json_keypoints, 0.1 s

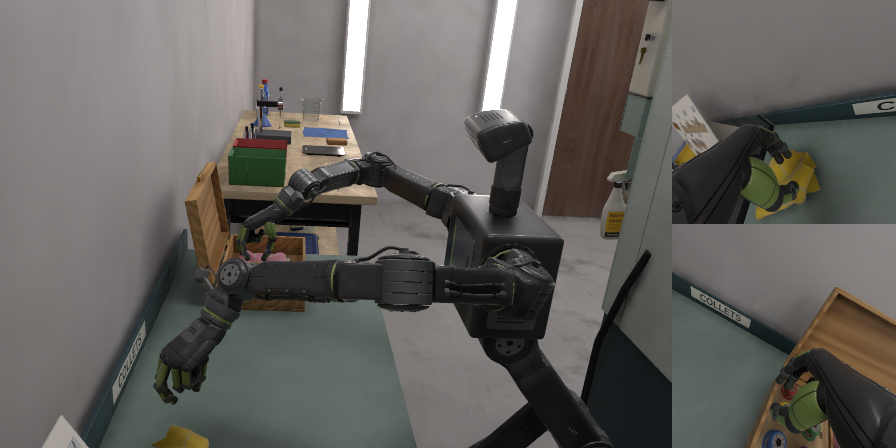R 576 -195 159, 6 21 -98, 100 2 7, 26, tips 15 26 124, 24 67 125, 6 67 125, -10 40 66, -22 39 59. L 669 326 123, 0 1 -100, -79 -61 -1, 32, tips 15 -23 124, 24 -70 125, 6 -70 125, -10 -40 66, -22 -39 59. Base. Camera 494 1246 792, -8 -93 -35, -100 6 7
{"right": {"points": [568.2, -220.6, 275.7, 553.0, -195.6, 157.1, 598.9, -194.7, 160.3], "thumb": [15.2, 26.2, 124.0], "index": [23.7, 67.4, 125.3], "middle": [6.1, 67.1, 125.1], "ring": [-10.0, 40.1, 65.9], "little": [-21.6, 38.7, 59.3]}, "left": {"points": [668.5, 325.0, 243.3, 648.3, 310.1, 123.1, 689.4, 342.1, 123.6], "thumb": [15.1, -23.2, 124.0], "index": [23.9, -70.2, 125.5], "middle": [6.5, -70.4, 125.2], "ring": [-9.6, -39.9, 66.3], "little": [-21.5, -39.1, 59.5]}, "base": [0.0, 0.0, 0.000]}

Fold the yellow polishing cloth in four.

{"right": {"points": [568.2, -220.9, 275.7, 553.1, -195.7, 157.1, 598.8, -194.8, 160.3], "thumb": [15.2, 26.4, 124.0], "index": [23.7, 67.3, 125.3], "middle": [6.2, 67.7, 124.7], "ring": [-10.0, 40.0, 65.6], "little": [-20.9, 39.5, 58.7]}, "left": {"points": [685.3, 334.4, 231.1, 663.5, 321.5, 111.0, 708.7, 347.5, 111.3], "thumb": [15.2, -23.0, 124.0], "index": [23.8, -70.2, 125.5], "middle": [6.5, -70.5, 125.1], "ring": [-9.7, -40.0, 65.6], "little": [-21.4, -39.0, 59.5]}}
